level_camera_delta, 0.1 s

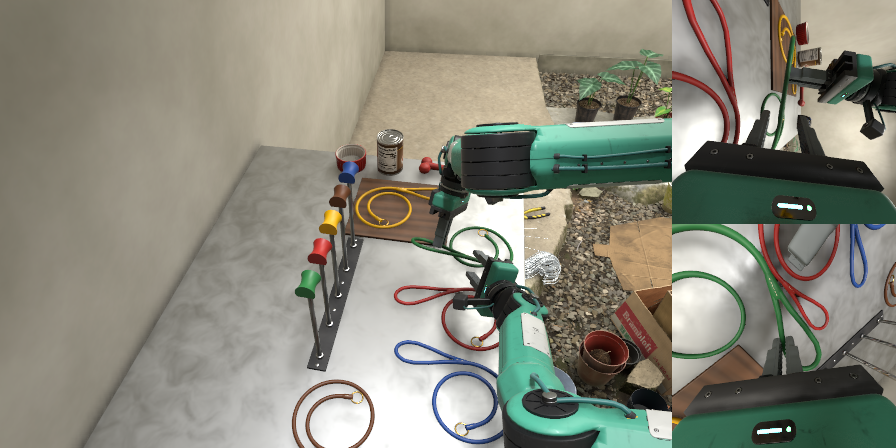R 178 865 833, -24 90 -35, -52 -43 -74, 6. L 241 853 744, -17 34 92, 27 -89 38, 41. Camera 942, -5 69 72, 100 7 0

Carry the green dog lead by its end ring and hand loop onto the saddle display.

R501495498496500502494 L499501501500500500500
